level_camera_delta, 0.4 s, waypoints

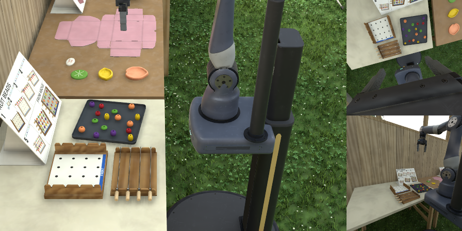R -152 818 1643, 0 100 0, -4 0 100, 110. Base. Camera 1376, 1 60 80, 100 -2 0

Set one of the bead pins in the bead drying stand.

R498568454500473500449 B500500500
